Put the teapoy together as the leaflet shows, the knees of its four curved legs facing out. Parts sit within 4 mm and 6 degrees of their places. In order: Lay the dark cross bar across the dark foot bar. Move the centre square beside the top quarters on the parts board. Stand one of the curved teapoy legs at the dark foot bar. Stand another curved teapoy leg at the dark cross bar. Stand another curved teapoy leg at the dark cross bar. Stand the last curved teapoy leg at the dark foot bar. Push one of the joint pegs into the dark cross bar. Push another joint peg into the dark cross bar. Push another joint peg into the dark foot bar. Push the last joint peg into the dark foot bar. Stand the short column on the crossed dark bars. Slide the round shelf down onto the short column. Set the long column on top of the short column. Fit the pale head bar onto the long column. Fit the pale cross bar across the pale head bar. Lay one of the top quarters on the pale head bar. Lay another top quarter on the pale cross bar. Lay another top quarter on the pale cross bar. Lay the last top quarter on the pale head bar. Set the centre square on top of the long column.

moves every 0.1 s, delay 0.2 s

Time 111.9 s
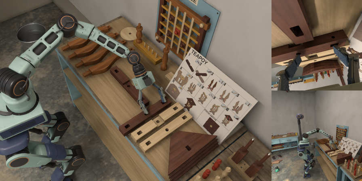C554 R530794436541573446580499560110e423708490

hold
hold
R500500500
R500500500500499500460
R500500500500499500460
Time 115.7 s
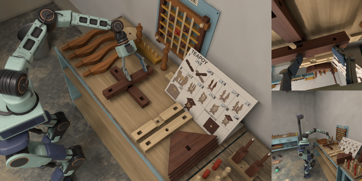C554 R506785484541573446580500560101e396711503

R500510501501499501500
R500511501
R499510500
R499511500
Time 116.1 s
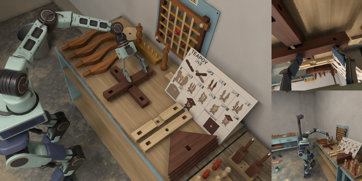C554 R506789485542574447579500561101e396712503

R499512500
R500511501
R500508501
R499504500
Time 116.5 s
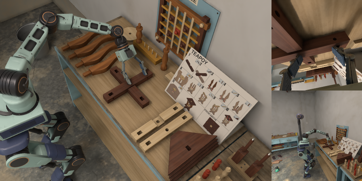C554 R506795485542574447579499561101e397715504

hold
R499502500
hold
R499503500500500500510
R499502500500500500509
R500500500
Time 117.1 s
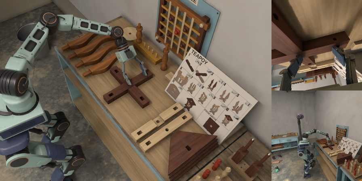C554 R506796485542574447579499561101e397716504

hold
hold
hold
R499495501
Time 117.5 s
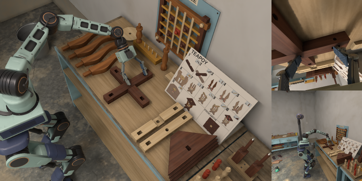C554 R506796485542574447579499561110e397716504

R498489502
R497480504500499500500
R497475506500497501460
R502475509500491505460
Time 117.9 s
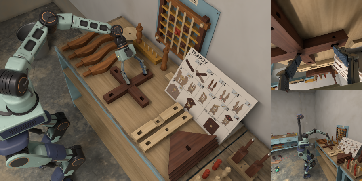C554 R505793485542574447579499561110e396715504

R509480511500483509460
R519488513501473514460
R526494515501466516500e528461479
R532501516502463516500e539466473
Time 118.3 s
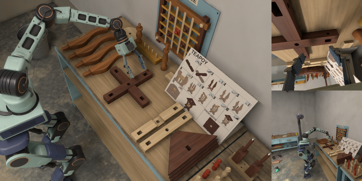C554 R508783490544578456565506575079e396704502

R535507519504462514500e547472467
R538511518504460510500
R538513515504460505500
R543512507505462501500
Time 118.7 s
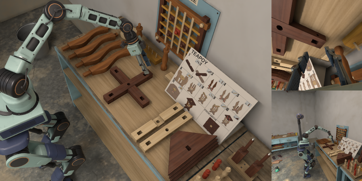C554 R522784497543589483513512598059e412690490

R546508496505466497500
R546505488505472495500
R542502486505478495500
R530501489504485496500
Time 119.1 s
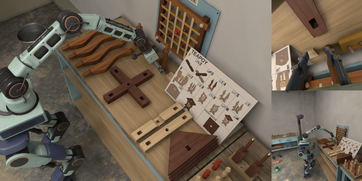C554 R541788498545588511460508591059e433686471

R518501493502491498500
R508501498501496499500
R502502499
hold
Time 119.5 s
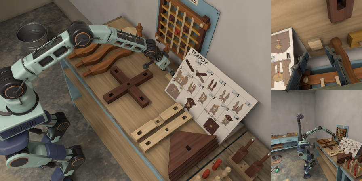C554 R553788493546586523444508582059e445690455

R499501500
hold
hold
R500505501
R501511501
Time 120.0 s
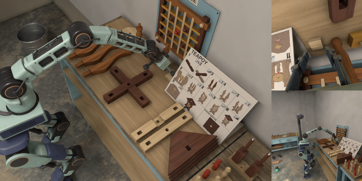C554 R553788493546585524443508582059e446690454

R502517502501499499500
R503518502
R503516502500500500500
R504512503
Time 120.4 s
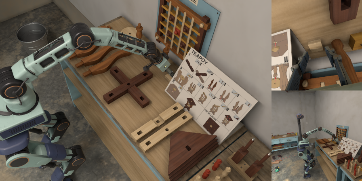C554 R553792494546585524443508582059e447692454

R504508503
R504507501
hold
hold
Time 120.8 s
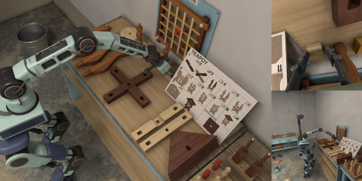C554 R555798495546585525443507582059e449698455

hold
hold
R500500501500500500460
R500500501500500500460
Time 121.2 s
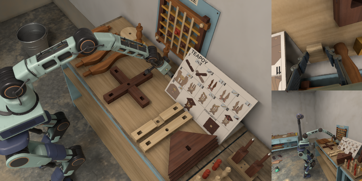C554 R555799495546585525443508582059e449699455

R500500500500500500460
R500500500500500500460
R500500500500500500490
R500500500500500500490
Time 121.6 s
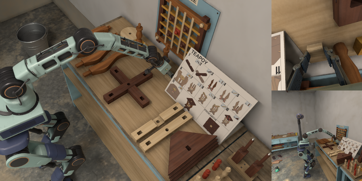C554 R555799495546585525443508582049e449699455

R500500500500500500490
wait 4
R500496500
R500490500
R500480500
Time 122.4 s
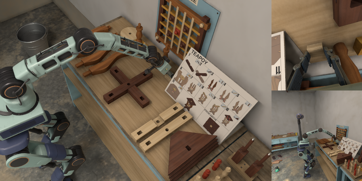C554 R555799495546585525443508582049e449699455

R498474499
R489472495500503502500
R477474489499506503500
R464477480499511505500
